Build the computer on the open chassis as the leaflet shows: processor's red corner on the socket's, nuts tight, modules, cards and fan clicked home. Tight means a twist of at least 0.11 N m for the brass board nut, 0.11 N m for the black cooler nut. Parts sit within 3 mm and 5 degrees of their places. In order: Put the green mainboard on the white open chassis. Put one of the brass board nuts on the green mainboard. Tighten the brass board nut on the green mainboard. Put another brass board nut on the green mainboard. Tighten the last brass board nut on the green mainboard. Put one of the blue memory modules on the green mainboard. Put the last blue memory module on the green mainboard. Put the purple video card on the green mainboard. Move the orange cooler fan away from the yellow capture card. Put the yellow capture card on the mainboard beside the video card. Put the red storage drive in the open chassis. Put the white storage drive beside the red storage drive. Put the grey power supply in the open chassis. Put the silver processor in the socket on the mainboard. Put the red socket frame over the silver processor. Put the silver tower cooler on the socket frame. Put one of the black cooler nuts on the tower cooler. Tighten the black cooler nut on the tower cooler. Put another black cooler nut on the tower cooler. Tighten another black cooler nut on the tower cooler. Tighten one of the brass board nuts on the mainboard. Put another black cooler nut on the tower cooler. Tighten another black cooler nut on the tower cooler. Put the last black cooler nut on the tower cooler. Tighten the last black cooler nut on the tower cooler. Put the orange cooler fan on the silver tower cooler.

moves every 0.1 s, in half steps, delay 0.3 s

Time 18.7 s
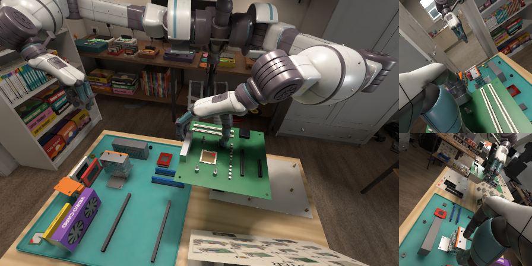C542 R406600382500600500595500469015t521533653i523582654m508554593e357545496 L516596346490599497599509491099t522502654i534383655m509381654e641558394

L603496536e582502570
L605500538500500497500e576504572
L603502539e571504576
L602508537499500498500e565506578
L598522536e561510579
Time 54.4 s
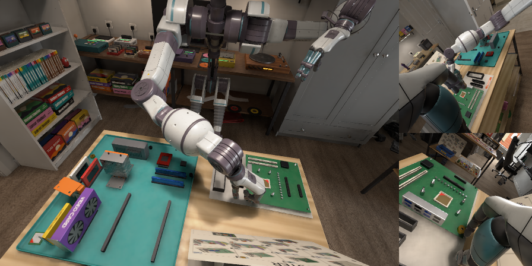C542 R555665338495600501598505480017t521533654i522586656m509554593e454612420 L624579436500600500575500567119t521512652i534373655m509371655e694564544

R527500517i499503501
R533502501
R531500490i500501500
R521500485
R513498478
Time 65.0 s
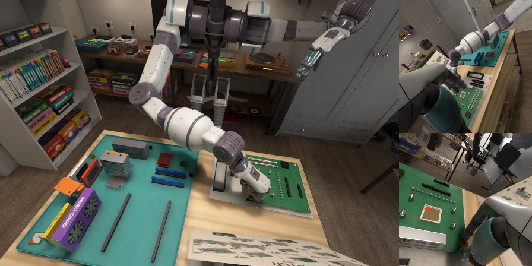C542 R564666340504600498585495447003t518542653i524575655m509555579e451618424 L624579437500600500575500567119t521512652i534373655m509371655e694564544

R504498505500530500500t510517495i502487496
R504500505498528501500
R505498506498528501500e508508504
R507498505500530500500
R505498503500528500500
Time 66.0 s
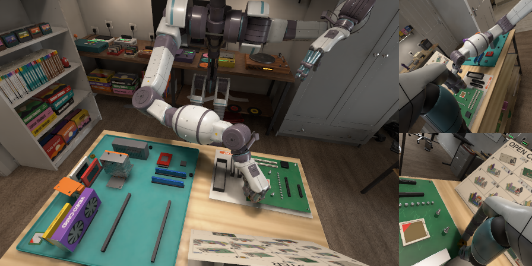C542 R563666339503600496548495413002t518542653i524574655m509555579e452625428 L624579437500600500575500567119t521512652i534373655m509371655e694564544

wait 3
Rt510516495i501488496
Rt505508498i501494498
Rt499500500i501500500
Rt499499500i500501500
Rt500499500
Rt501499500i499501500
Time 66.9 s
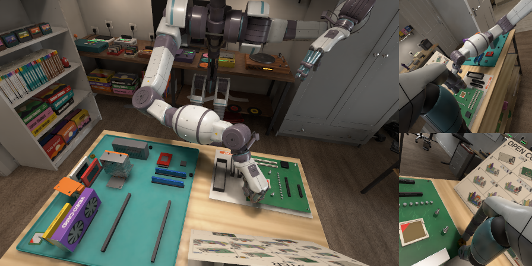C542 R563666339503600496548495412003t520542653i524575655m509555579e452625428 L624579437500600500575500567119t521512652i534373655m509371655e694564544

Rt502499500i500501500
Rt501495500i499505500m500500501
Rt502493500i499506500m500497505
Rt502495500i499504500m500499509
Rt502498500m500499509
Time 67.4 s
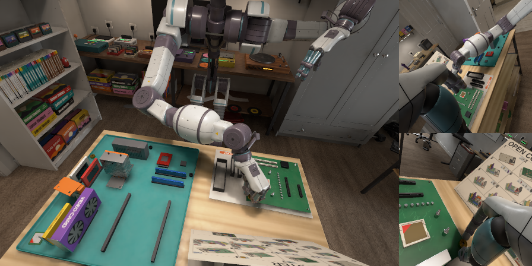C542 R563666340503600496548495412007t519539653i524577655m509555579e453625428 L624579437500600500575500567119t521512652i534373655m509371655e694564545

Rm500500504
Rm500500503
R501500502500496500500m500500503
R504498502500490500500
R504496502500482500500m500500503
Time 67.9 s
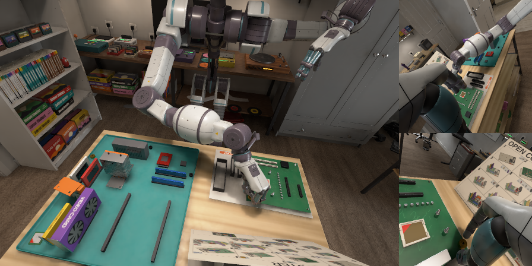C542 R563666340503600496548495412014t521534653i523582655m509553588e453625428 L624579437500600500575500567119t521512652i534373655m509371655e694564545

R503496500501472502500m499501502
R500498500501466502500
R499498498500464500500
R499500498502464499500
R499500498502466499500
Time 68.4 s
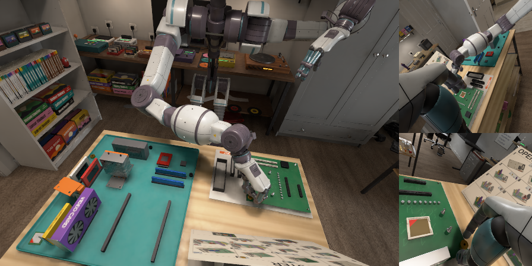C542 R564665340503600496564496424014t521534653i523582655m508554592e451622426 L624579437500600500575500567119t521512652i534373655m509371655e694564545

R499500498502466499500
R500498500500464500500
R500498500500464500500
R500500500502464499500e513482487
R502500499502464499500
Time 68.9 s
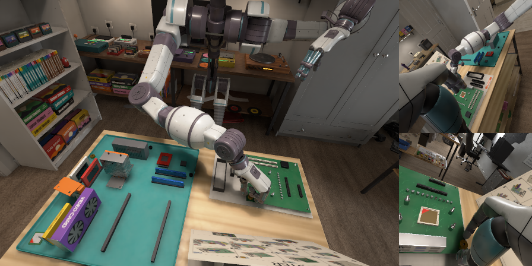C542 R564665340504600498584496446014t521534653i523582655m508554593e450618424 L624579437500600500575500567119t521512652i534373655m509371655e694564545

R502500499502466499500
R501502502503466500500
R500500500501464502500
R502500499500464500500
R502502499500466500500
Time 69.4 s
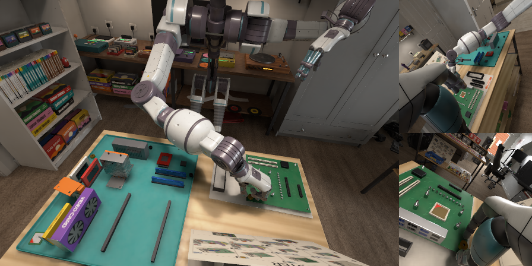C542 R564665340505600499597495477014t521534653i523582655m508554593e454615422 L624579437500600500575500567119t521512652i534373655m509371655e694564544

R499502498500466500500
R500502500500464500500
R500502500500474500500
R502500499501488502500
R500500500501498502500
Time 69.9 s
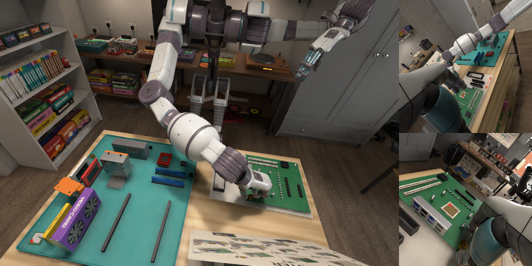C542 R564665340506600500599494510014t521534653i523582655m508554593e463612419 L624579437500600500575500567119t521512652i534373655m509371655e694564544

hold
Rt500501500i500498500
Rt500505500i501495500
Rt500506500i501494500
Ri501493500
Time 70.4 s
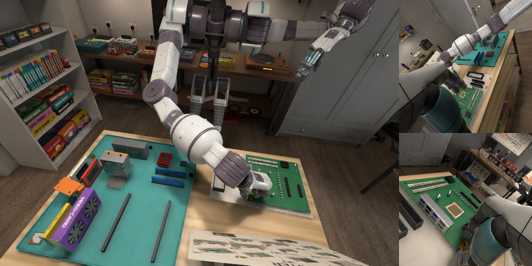C542 R564665340505600501598495518014t521534653i523582655m508554593e468610418 L624579437500600500575500567119t521512652i534373655m509371655e694564544

Rt500501500i501494500
Rt500499500i500496500
Rt501507498i501494498m500500499
Rt501514496i501489496m501500496
Rt502518495i503485494
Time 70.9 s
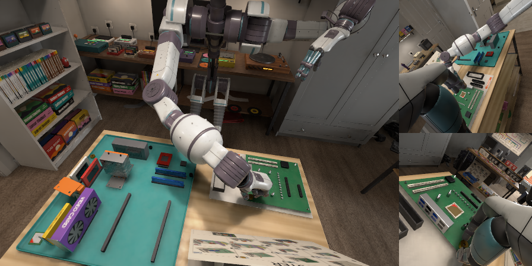C542 R565665340505600501598495518007t521537654i524575656m508554593e468610418 L624579437500600500575500567119t521512652i534373655m509371655e694564545

R497500500m500500496
R496500498m500500496
R496500498500508500500i502485495m500500496
R497500500500520500500t501513496i501486495m500500496
R497500500500526500500t501514496i501484495m500500496e464508507
R497500500500528500500i502484495m500500496
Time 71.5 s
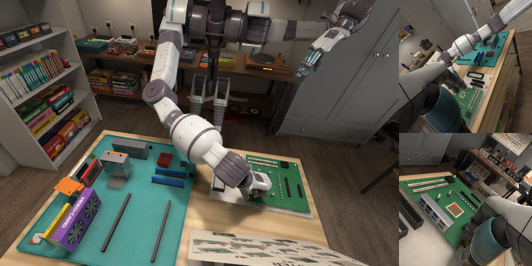C542 R564666340505600501598495518004t522540653i525575655m509554588e468610418 L624579437500600500575500567119t521512652i534373655m509371655e694564545

R499500498500530500500m500500496
R497500497499530498500t503514496
R497500497499530498500m500501497
R497500500500528500500
R497500500500528500500
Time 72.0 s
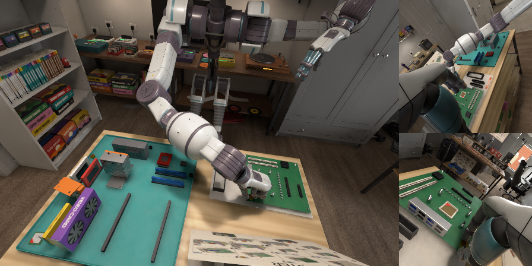C542 R564666340505600501600495496003t520541653i524574655m509555581e460613420 L624579437500600500575500567119t521512652i534373655m509371655e694564545

R497500500499530498500
R497500500499530498500e474502506
R497500500500530500500
R497500500500530500500t507514496
R497500500500530500500
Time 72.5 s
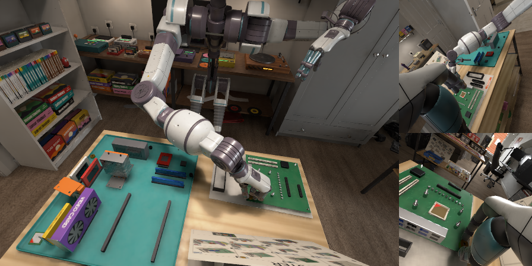C542 R564666340505600499595495469003t519541653i524574655m509556578e453615422 L624579437500600500575500567119t521512652i534373655m509371655e694564545

R497500500498524501500
R497500500498516501500
R500500500500496500500
Rt509514496
hold
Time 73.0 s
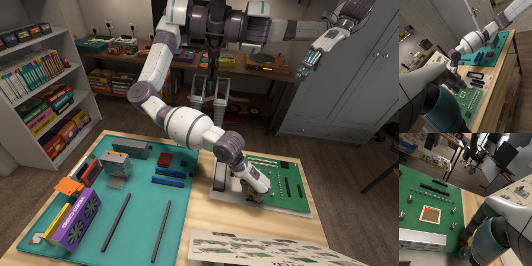C542 R564666340504600498583495445003t518541652i525574655m509556578e449617424 L624579437500600500575500567119t521512652i534373655m509371655e694564545

hold
hold
R497500500500512500500
R496500501500526500500
R496500501498530501500
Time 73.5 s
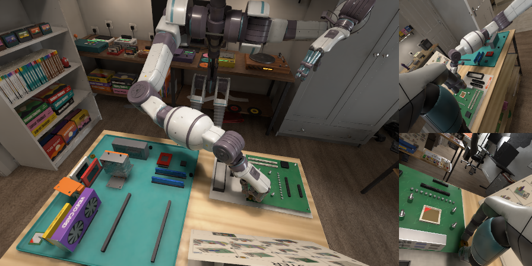C542 R564666340505600498585495448003t519541653i525574655m509556578e450616423 L624579437500600500575500567119t521512652i534373655m509371655e694564544

R497500500498530501500t509514496i501485495
R497500500500532500500
R497500500500530500500
R497500500500518500500
hold
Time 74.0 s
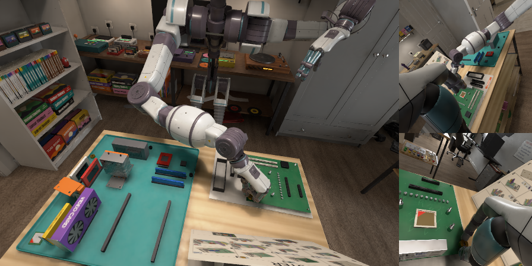C542 R564666340504600497574495433003t519541653i525574655m509556578e449618425 L624579437500600500575500567119t521512652i534373655m509371655e694564545

hold
hold
R501500502
hold
hold
hold
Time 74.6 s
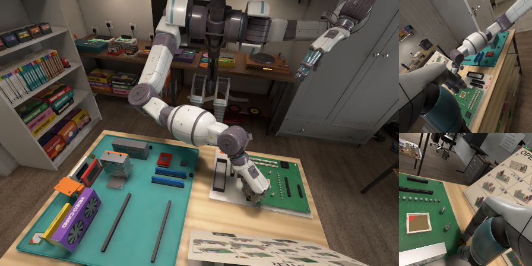C542 R563666339504600497564495423002t522542652i524574655m509556578e449620426 L624579437500600500575500567119t521512652i534373655m509371655e694564544

Rt503508498i501491497
Rt500501500i500498500
Rt500499500i500501500
hold
R501500502t501499500i500501500
Rt501499500
Rt501496500i499504500
Rt500493500i499507499m500500502
Rm500499509
Rt500497500i500503499m500499507
R500500500500498500500m500499510
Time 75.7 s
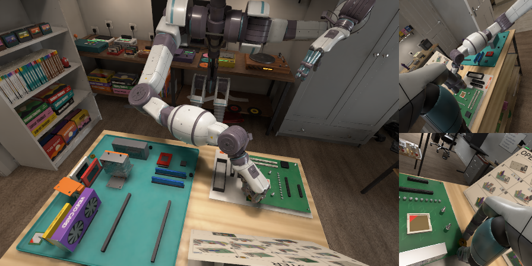C542 R563666339504600497564495423007t522539653i523577655m509556578e449620426 L624579437500600500575500567119t521512652i534373655m509371655e694564545

R503498503500492500500t500501500i500499500
R504498505500484500500m500500506
R504498502501474502500
R502498499501466502500
R500496497500464500500
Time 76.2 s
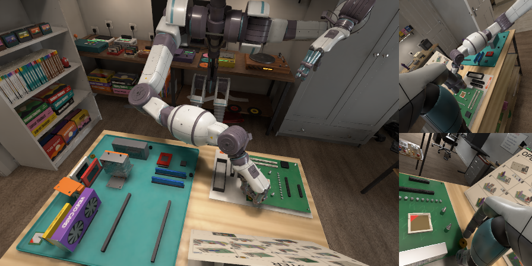C542 R563666340504600497566495425014t522534653i523582654m509554589e449620426 L624579437500600500575500567119t521512652i534373655m509371655e694564545

R500500500500464500500m500500501
R500500500502464499500
R500498500502462499500
R499500498502462499500
R500500497500464500500
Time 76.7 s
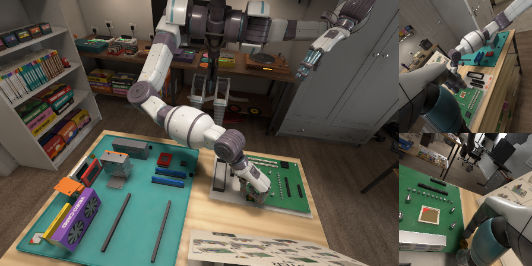C542 R564665340503600498587496450014t522534653i523582654m509554593e450616423 L624579437500600500575500567119t521512652i534373655m509371655e694564545

R500502500500464500500e527486488
R501502502502464499500
R500504500502464499500
R502504499501468502500
hold
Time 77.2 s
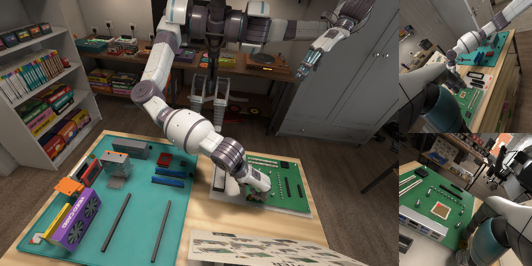C542 R564665340505600499598495480013t522534653i523582654m509554593e455613421 L624579437500600500575500567119t521512652i534373655m509371655e694564545

R500500500500496500500
hold
hold
hold
R502500499
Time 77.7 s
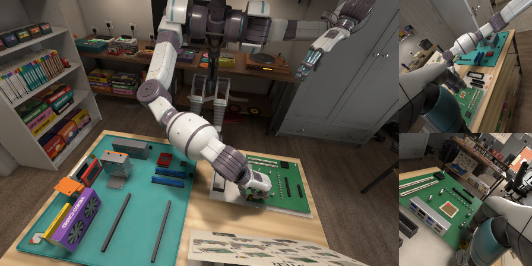C542 R564666340505600500600495501013t522534653i523582654m509554593e461612419 L624579437500600500575500567119t521512652i534373655m509371655e694564545

Rt499503500i500497500
hold
Rt500503500i501496500
Rt500503500i500496500
Rt500503500
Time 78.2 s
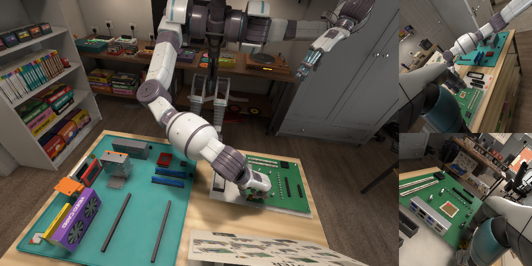C542 R564666340505600501600495501013t522535653i523582655m509554593e461612419 L624579437500600500575500567119t521512652i534373655m509371655e694564545

Ri500496500
Rt500503500i500501500
Ri501497499m500500499
Rt501508498i501491498m500500497
Rt501513496i502485496m500499496
Rm500500496
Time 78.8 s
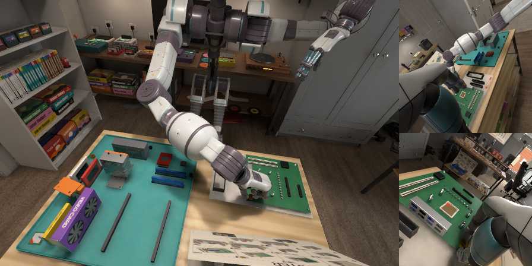C542 R564666340505600500600495501006t521539653i523577655m509554593e461612419 L624579437500600500575500567119t521512652i534373655m509371655e694564545

R502500499t501514496i502485495m500500496
R500498497500510500500m500500496
R500498497500520500500t502514496m500500496
R500500500500526500500m500500496
R500500500500530500500e468504506
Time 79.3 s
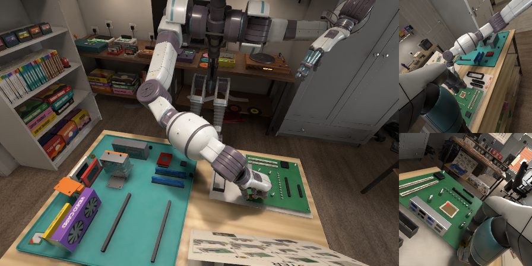C542 R564666340505600501600495500004t521540653i524575655m509554587e461612419 L624579437500600500575500567119t521512652i534373655m509371655e694564545

R499498498500530500500t502511497i502490497m500500496
R499498498499528498500t502512497m500500496
R500500500499528498500t502513496i502488496
R500498500500528500500m500501498
R501498502500528500500t503514496i502487496m500502499
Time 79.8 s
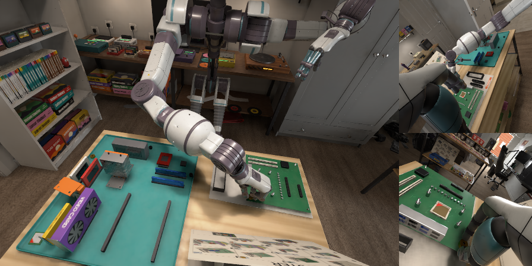C542 R564666339505600500597496474003t521540653i524574654m509554582e455613420 L624579437500600500575500567119t521512652i534373655m509371655e694564545

R500500500497528500500
R498500501497530500500
R498498501500530500500t505514496i501488496
R500498500500528500500e494502502
R500500500500528500500
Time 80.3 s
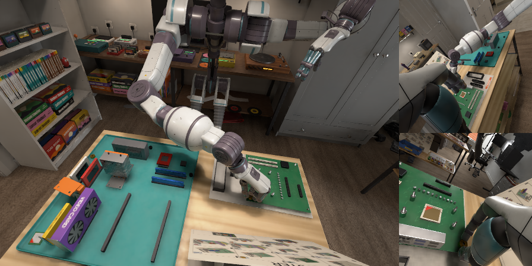C542 R564666339504600498586495450004t519541653i525574654m509556579e450615423 L624579437500600500575500567119t521512652i534373655m509371655e694564545

R498498501500528500500
R498500501498530501500t507514496
R501500502498530501500
R504498505500528500500
R504498505500528500500
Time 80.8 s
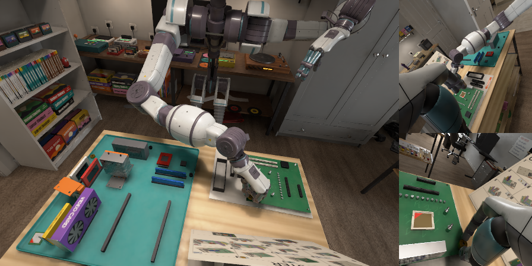C542 R564666339504600497570495429003t518542652i524574654m509556579e448617424 L624579436500600500575500567119t521512652i534373655m509371655e694564545

R505498503498528501500e514508501
R507498505498518501500t508513497
hold
hold
R505498503501500502500
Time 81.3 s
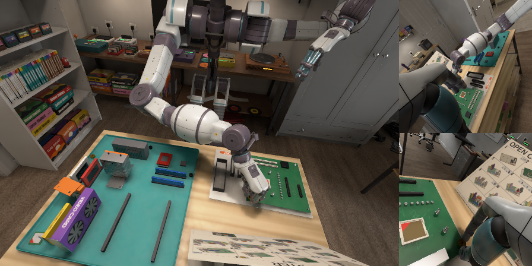C542 R563666339503600496549495413002t518542652i524573654m509556579e450620425 L624579436500600500575500567119t521512652i534373655m509371655e694564544

hold
hold
R501500502500500500500
Rt510513496i501490497
hold
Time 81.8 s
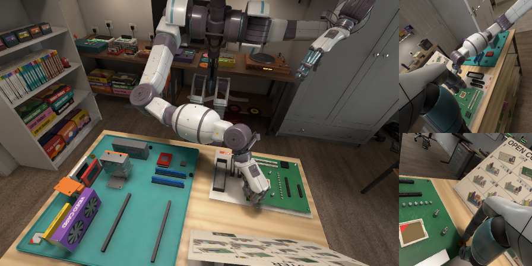C542 R563666339502600496547495412002t518542652i524573654m509556579e451620425 L624579436500600500575500567119t521512652i534373655m509371655e694564545

hold
Rt507509498i501493498
Rt501502499i500498499
Rt499499500i500501500
hold
Rt501499500i500501500
Ri500501500
Rt502497500i500503500
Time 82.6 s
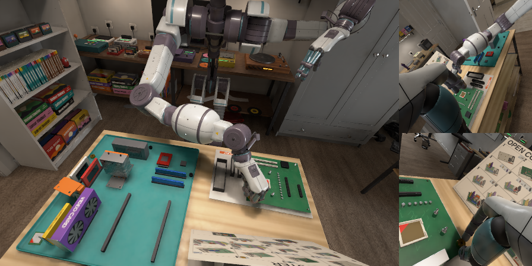C542 R563666339502600496547495412003t518541652i524574654m509556579e451620425 L624579437500600500575500567119t521512652i534373655m509371655e694564545

R500500500t503494500i499506500m500500502
Rt503493500m500498508
Rt502495501m500499505
R500500500500498500500t501499501m500499508
R501500502500494500500m499501505
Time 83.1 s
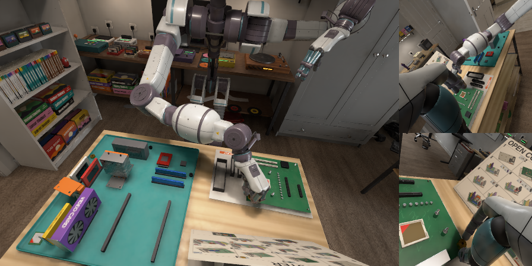C542 R563666339502600496547495412009t519538653i524577654m509556579e451620425 L624579437500600500575500567119t521512652i534373655m509371655e694564545

R503498503500486500500i500501501
R501496502500476500500m500500503
R500496500502468499500m500500503
R502498499503466500500
R502500499503464500500m500500502
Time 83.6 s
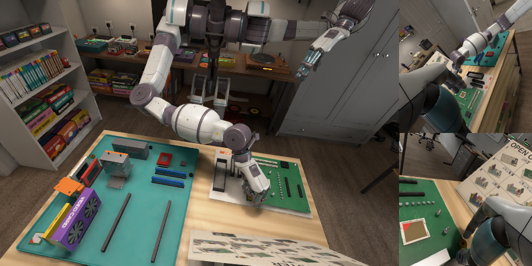C542 R564665340502600496552495415014t521534654i523582654m508555589e451620425 L624579437500600500575500567119t521512652i534373655m509371655e694564545

R502500499502464499500
R500500500500464500500
R500498500500464500500e501482492
R500498500502464499500
R500500500502466499500
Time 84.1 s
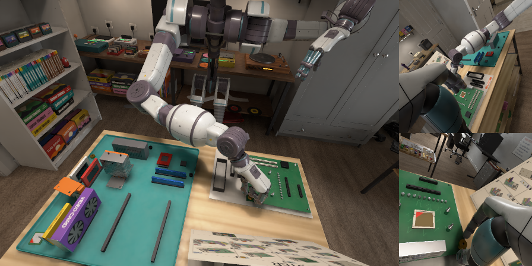C542 R564665339503600498576496435014t521534654i523582655m509555592e449615423 L624579437500600500575500567119t521512652i534373655m509371655e694564545

R502502499502466499500
R500500497502464499500
R499500498502464499500
R500500500500464500500
R500500500500466500500
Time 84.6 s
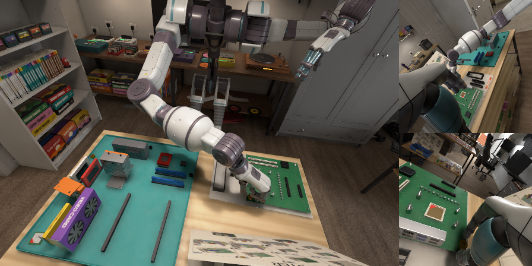C542 R564665340504600499593496464014t521534654i523582655m509555592e451612421 L624579437500600500575500567119t521512652i534373655m509371655e694564545

R502500499502466499500
R503504500502464499500e541484487
R500504500500464500500
R500502500501468502500
R500500500501482502500
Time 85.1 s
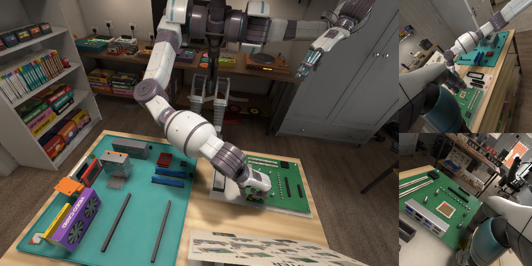C542 R564665340505600500600495496014t521534654i523582655m509555592e459611419 L624579437500600500575500567119t521512652i534373655m509371655e694564545

hold
hold
R500500500500500500500t500501500i500498500
Rt500505500i500494500
Rt500506500i500493500
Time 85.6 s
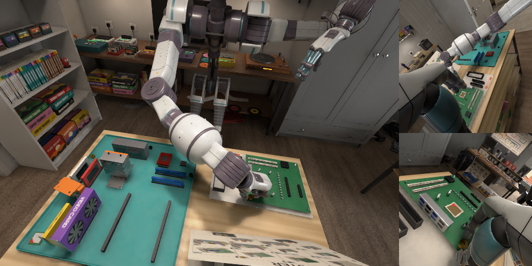C542 R564665339505600502598494518014t521534654i523582655m509555592e467608417 L624579437500600500575500567119t521512652i534373655m509371655e694564545

Rt500506500i501493500
Rt500505500
Rt500501499
Rt501507498i502491497m500500499
Rt501513496i502484495m500499496
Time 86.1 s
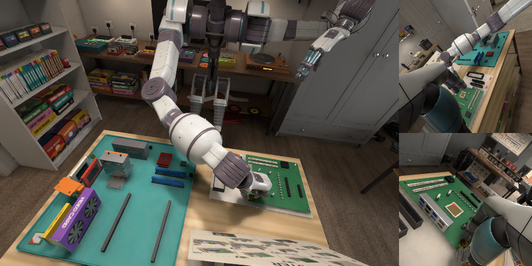C542 R564665340505600502598494518006t521539654i523576656m509555593e467608417 L624579437500600500575500567119t521512652i534373655m509371655e694564545

Rt502517494i503481493
Rt502517495m500500496
R498500501i503482494m500500496
R498500501500508500500m500500496
R497500500500520500500m500500496
R497500500500526500500
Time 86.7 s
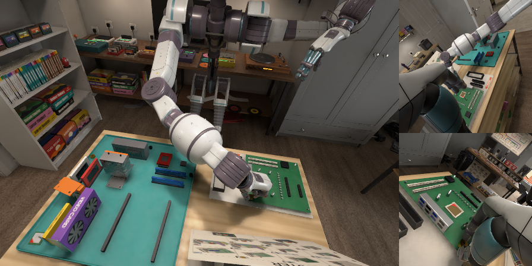C542 R564666340505600502598494518002t521541653i524574655m509554589e467608417 L624579437500600500575500567119t521512652i534373655m509371655e694564545

R497500500500528500500t504517495m500500496
R497500500500530500500
R497500500500530500500t506517495m500500496e462506508
R497500500500528500500
R497500500499528498500
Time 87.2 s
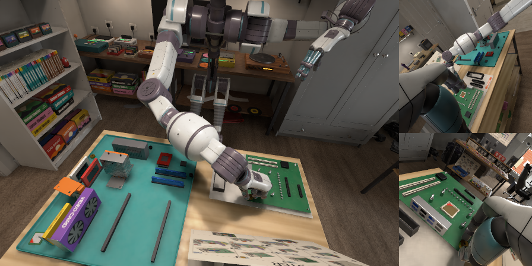C542 R564666340505600501600495501003t519541653i524575655m509554583e461610418 L624579437500600500575500567119t521512652i534373655m509371655e694564545

R498500501499530498500t507516495m500502499
R498500504500530500500
R498500504500530500500
R500500503500530500500e478498505
R500500503500528500500
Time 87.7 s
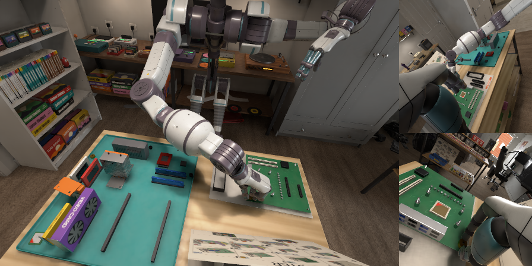C542 R564666339505600500597495474002t519542653i524574655m509555579e453612420 L624579436500600500575500567119t521512652i534373655m509371655e694564545

R500500503498528501500
R500500503498530501500t509516496
R500500503500530500500
R500500503500524500500
R498500501498516501500
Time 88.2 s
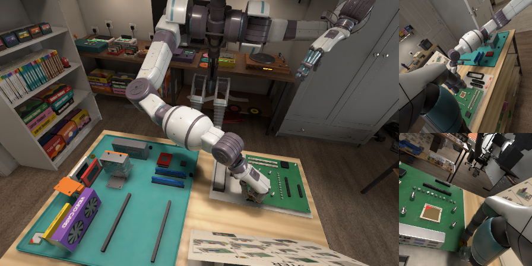C542 R564666339504600498586495450003t518542652i524574655m509556579e449612422 L624579437500600500575500567119t521512652i534373655m509371655e694564545

R498500501498512501500
R498500501500512500500
R498500501500510500500
R500500503500510500500
R504500505500514500500
